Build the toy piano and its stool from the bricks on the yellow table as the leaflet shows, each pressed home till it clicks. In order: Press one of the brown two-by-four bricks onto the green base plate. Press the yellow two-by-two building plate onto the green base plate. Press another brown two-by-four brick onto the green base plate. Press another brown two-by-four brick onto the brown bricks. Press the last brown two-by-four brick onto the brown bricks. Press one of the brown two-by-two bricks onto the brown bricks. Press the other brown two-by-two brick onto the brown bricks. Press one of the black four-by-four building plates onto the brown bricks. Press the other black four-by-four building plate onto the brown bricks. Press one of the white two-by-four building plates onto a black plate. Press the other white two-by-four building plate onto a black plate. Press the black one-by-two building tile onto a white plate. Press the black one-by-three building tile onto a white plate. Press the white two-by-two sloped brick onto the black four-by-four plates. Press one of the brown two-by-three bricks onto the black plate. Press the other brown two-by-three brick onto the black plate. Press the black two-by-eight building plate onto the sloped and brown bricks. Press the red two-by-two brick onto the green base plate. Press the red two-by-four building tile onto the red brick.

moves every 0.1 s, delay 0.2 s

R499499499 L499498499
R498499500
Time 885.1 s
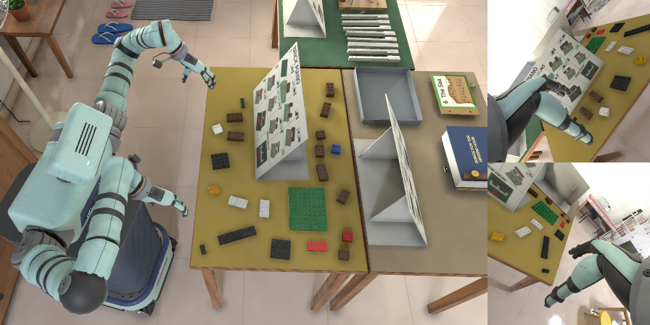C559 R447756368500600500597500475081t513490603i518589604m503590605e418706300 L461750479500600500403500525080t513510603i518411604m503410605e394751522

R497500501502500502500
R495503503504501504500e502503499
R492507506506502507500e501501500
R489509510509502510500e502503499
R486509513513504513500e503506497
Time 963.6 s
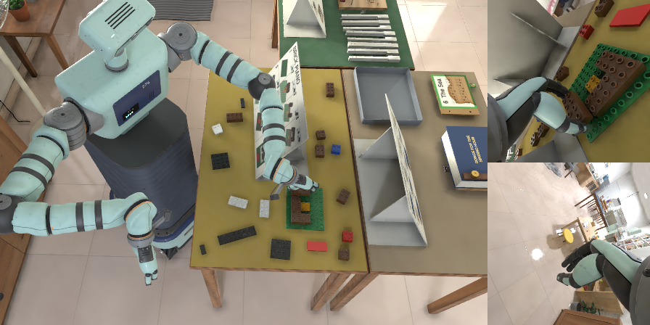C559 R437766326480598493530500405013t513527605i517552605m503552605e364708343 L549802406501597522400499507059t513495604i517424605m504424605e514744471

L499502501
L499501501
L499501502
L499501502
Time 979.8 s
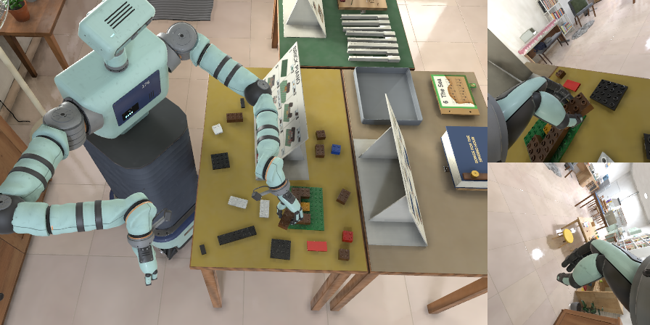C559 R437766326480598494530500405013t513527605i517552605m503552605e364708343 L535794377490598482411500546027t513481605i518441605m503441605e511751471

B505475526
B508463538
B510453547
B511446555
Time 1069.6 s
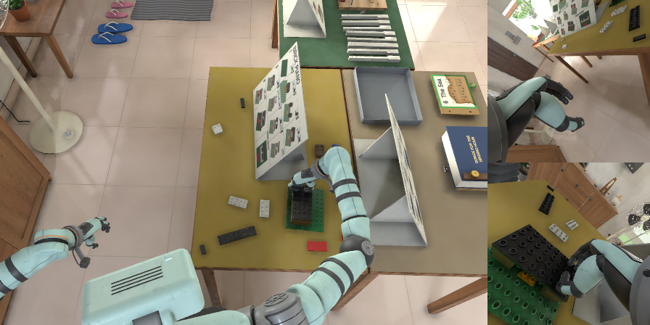C559 R548800404504600492401505511007t514524588i515551588m505537562e576757336 L395778354501600500462500407039t512487604i518435605m503435605e333735281

Ri497511507
Rt500497504i497512508
Rt500497505i497513508
Rt500496505i497514508
R500512499i497515509
R500506499t500495506i497516509
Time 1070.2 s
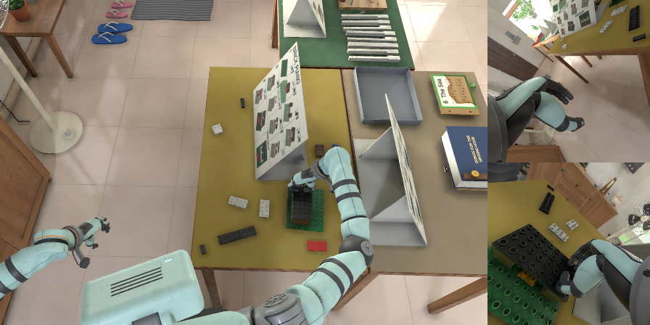C559 R548800404504600492401505511007t514524588i515551588m505537562e575757337 L395778354501600500462501407039t512487604i518435605m503435605e333735281

R501503499i497517508
R501500499t499493504i496519506
R501497498t499493502
R501496498i497515503
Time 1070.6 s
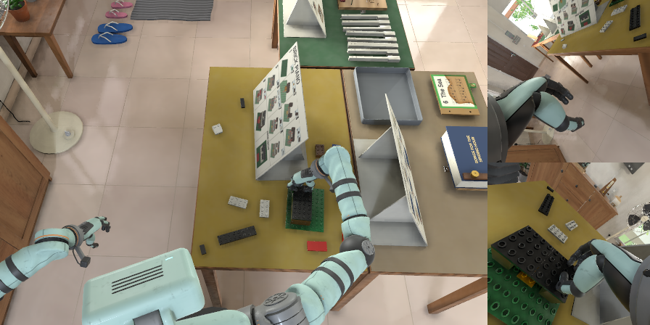C559 R548799404504600491401505511009t514524592i515555592m505537562e576756336 L395778355500600500462500407039t512487604i518435605m503435605e333735281

R500493499t500500498i500499499
R498490498t500496497i501498495
R489490493t499494497i501496495
R477490487e502504495
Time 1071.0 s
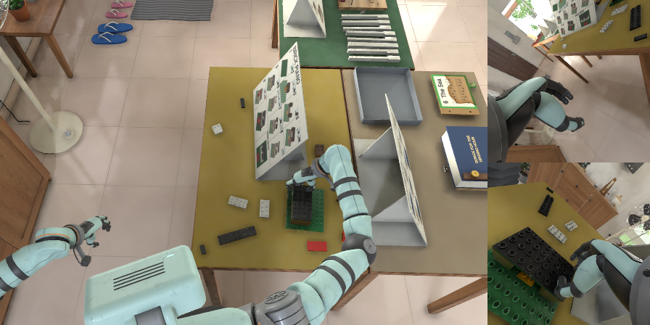C559 R548797404504599490401505511024t514517594i512571596m505537562e577755336 L395778355500600500462500407039t512487604i518435605m503435605e333735281

R464493479500498500500
R454498475
R453507479500498500500
R457515486
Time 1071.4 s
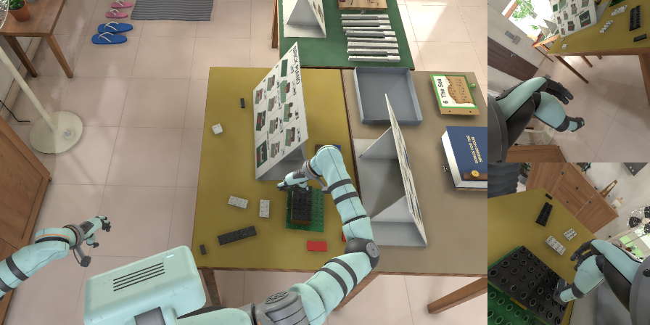C559 R538794398505599491401506510027t513512591i513567591m505537562e579756333 L395778355500600500462500407039t512487604i518435605m503435605e333735281

R467515493499499501500
R478511497
R489507498
R497504498
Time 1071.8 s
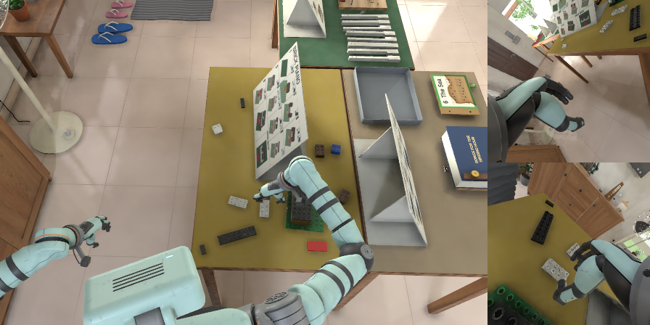C559 R520799392506599491401506508028t513512591i513567591m505537562e575761334 L395778355500600500462500407039t512487604i518435605m503435605e333735281

hold
R501500499
hold
hold
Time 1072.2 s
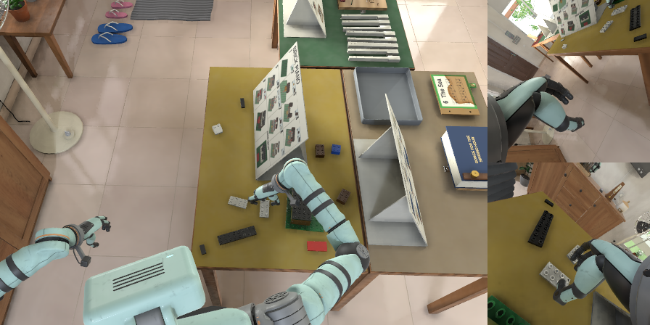C559 R517801392505599490400506508028t513512591i513567591m505537562e574763334 L395778355500600500462500407039t512487604i518435605m503435605e333735281

hold
R501503501
R502509503
R502516502501499500500
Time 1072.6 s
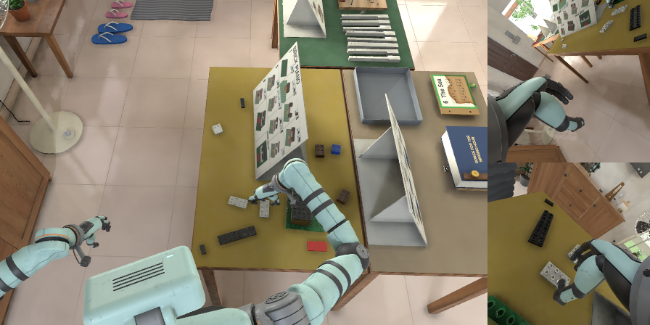C559 R517802392505599490400506508028t513512591i513567591m505537562e574763334 L395778355500600500462500407039t512487604i518435605m503435605e333735281

R501521500
R500517499
R500510499
R500506499
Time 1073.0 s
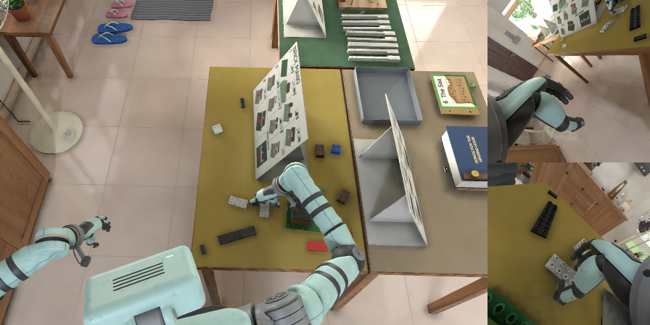C559 R518810393505599491400506507028t513512591i513567591m505537562e572767333 L395778355500600500462500407039t512487604i518435605m503435605e333735281

R500503499
hold
hold
Rt501503500i500498501
Rt501505500i500496501
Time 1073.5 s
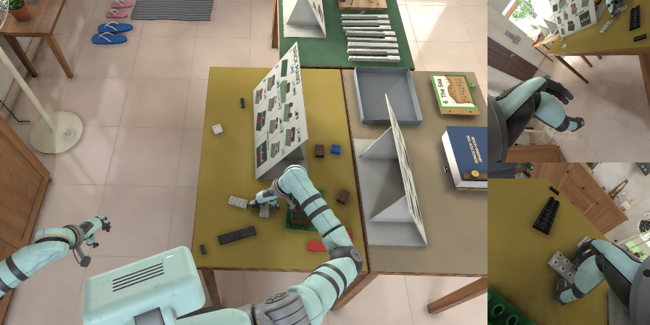C559 R518812393505599491400506507027t513512591i513566591m505537562e571769333 L395778355500600500462500407039t512487604i518435605m503435605e333735281

hold
Ri500495501
Rt500502500i500495501
hold
Rt500496500i501495500
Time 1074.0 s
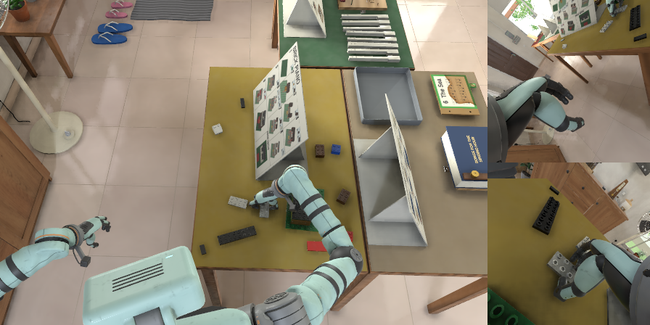C559 R518812393505599491400506507021t514516591i514563591m505537562e571769333 L395778355500600500462500407039t512487604i518435605m503435605e333735281

Ri501495500
Ri501495500
Ri500495501
Ri500498501
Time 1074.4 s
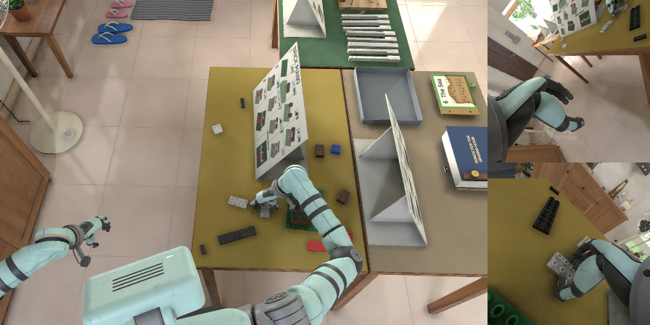C559 R518813393505599491400506507020t514514591i514557591m505537562e571769333 L395778355500600500462500407039t512487604i518435605m503435605e333735281

Rt500503499i500499499m500500499
Rt500504499m500500498
Rt500504499i500498499m500500497
hold
Rt500502500m500500498
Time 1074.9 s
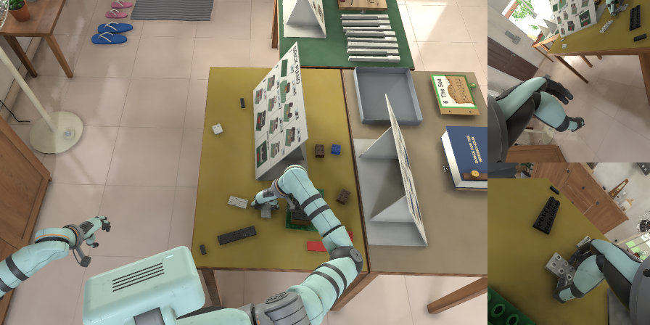C559 R518813393505599491400506507019t514514590i515555591m505537561e571769333 L395778355500600500462500407039t512487604i518435605m503435605e333735281

R500500499m500500498
hold
R500498499
R500497499
R500495499
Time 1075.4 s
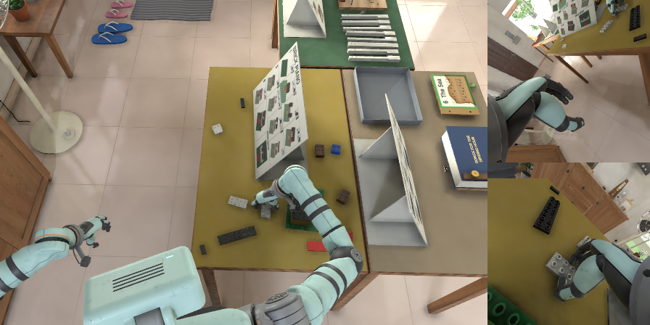C559 R518813393505599491400506507018t514516591i514556592m505537558e571769333 L395778355500600500462500407039t512487604i518435605m503435605e333735281

R500492499
R500487499
R500482498
R505479494499501500500e506492499
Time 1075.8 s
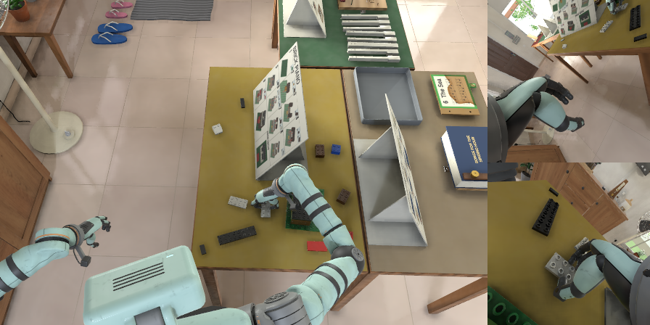C559 R518810393505599491400506507018t514516591i514556592m505537558e572768333 L395778355500600500462500407039t512487604i518435605m503435605e333735281

R512477490
R524471492498501499500
R534467498496502499500
R542473508495502499500
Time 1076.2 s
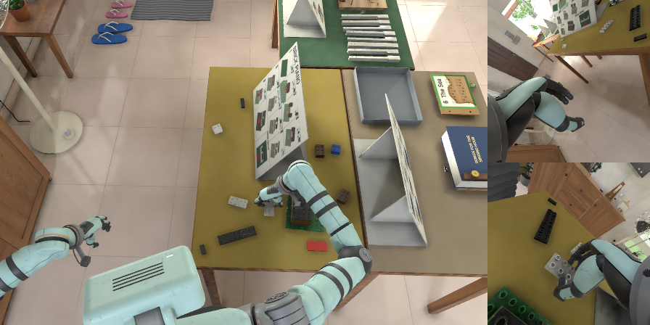C559 R522801390506599490401506508018t514516591i514555592m505537558e576764332 L395778355500600500462500407039t512487604i518435605m503435605e333735281

R546483518495502499500
R544493521495502498500
R540500520496502498500
R530503515497502499500
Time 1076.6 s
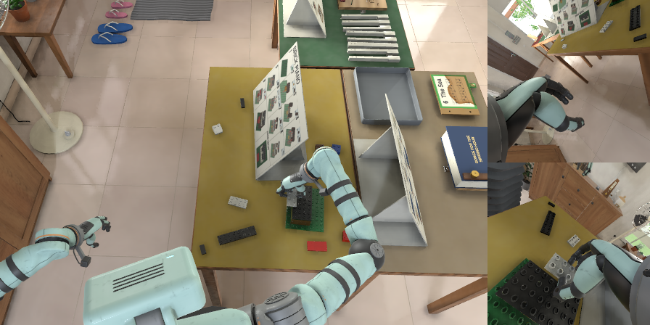C559 R541791395506598483401508511018t514516591i514555592m505537558e581753333 L395778355500600500462500407039t512487604i518435605m503435605e333735281

R519504508498501499500
R510505503
R503507500
R500506499500500499500
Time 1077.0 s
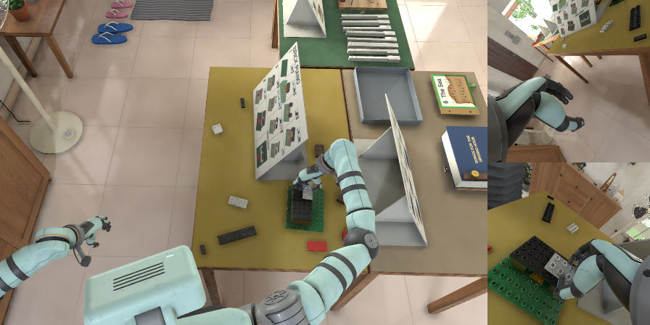C559 R553793401506597478401509512018t514516591i514555592m505537558e577750338 L395778355500600500462500407039t512487604i518435605m503435605e333735281

R499503499500500499500
R499501499
hold
hold
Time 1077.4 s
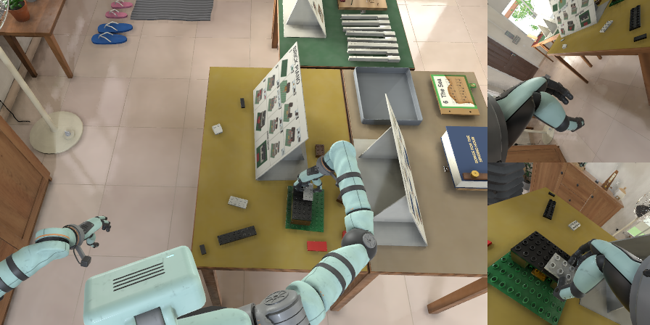C559 R553796401508597478401510512018t514516591i514555592m505537558e576751338 L395778355500600500462500407039t512487604i518435605m503435605e333735281

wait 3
Rt499501499
hold
hold
R500500500502500499500
R500502500504500498500
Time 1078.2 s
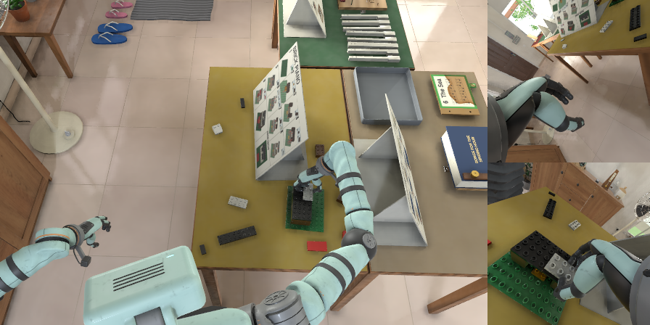C559 R553796401508597478401511512018t513516591i514555592m505537558e576752338 L395778355500600500462500407039t512487604i518435605m503435605e333735281

R500502499
R500501498
R499501499
R499501499
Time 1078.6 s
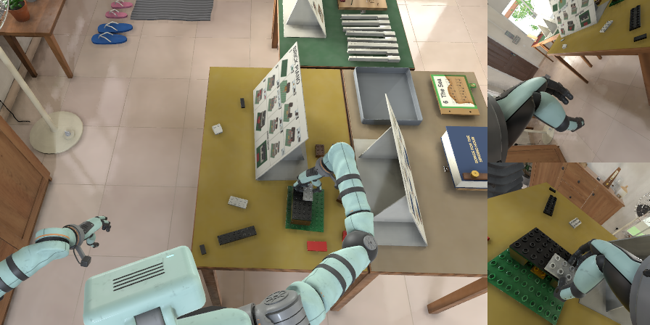C559 R553797402509598481402512513018t513516591i514555592m505537558e577752337 L395778355500600500462500407039t512487604i518435605m503435605e333735281

R500501499
R500501499
hold
R500501499
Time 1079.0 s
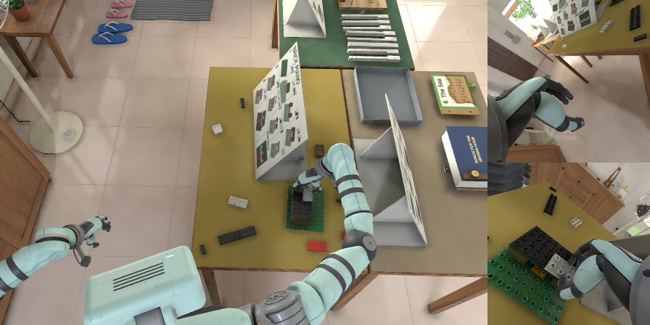C559 R553798402509598482402512513018t513516591i514555592m505537558e576753337 L395778355500600500462500407039t512487604i518435605m503435605e333735281

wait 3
R500500498
R500500498500501500500
R501499498
R501499497500501500500
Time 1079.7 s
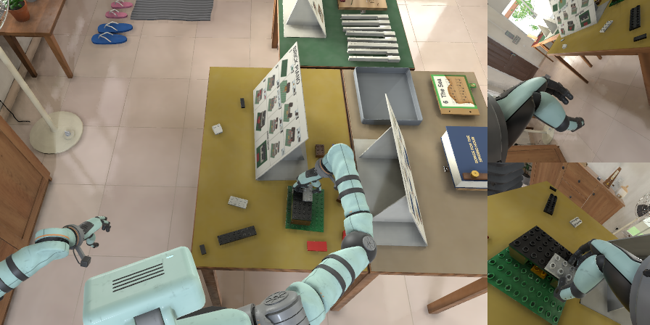C559 R553798402509598482402512513018t513515591i514555591m505537558e576753337 L395778355500600500462500407039t512487604i518435605m503435605e333735281

hold
hold
R500499498
hold
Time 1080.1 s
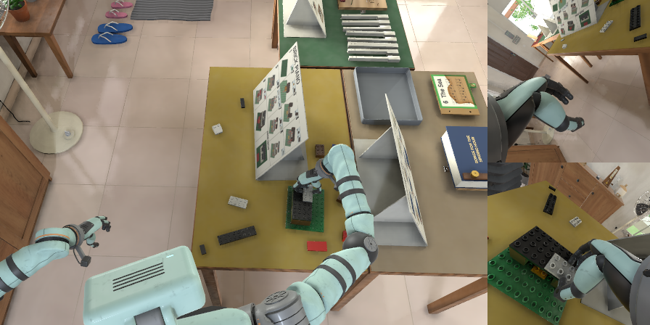C559 R553798401509598482402512514018t513515591i514555592m505537558e577753337 L395778355500600500462500407039t512487604i518435605m503435605e333735281

R500500499
R500501500
hold
hold
hold
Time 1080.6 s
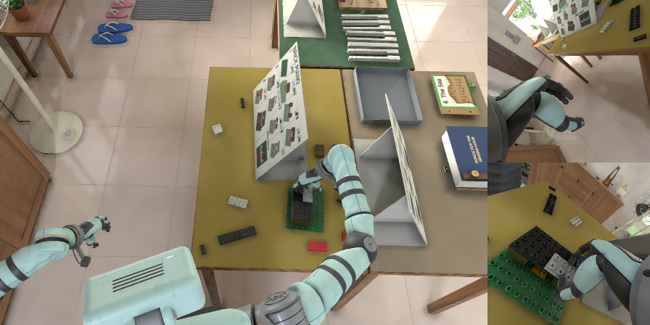C559 R553799401509598482402512514018t513515591i514555591m505537558e577753337 L395778355500600500462500407039t512487604i518435605m503435605e333735281

R500500499t500501500i500498500
R500499499t500501500i500500501
Rt500499500i500501500
R500498499t500498500i500502500
R500495499503499501500t499497500i499503500
R500492498505498503500t498496500i499504500
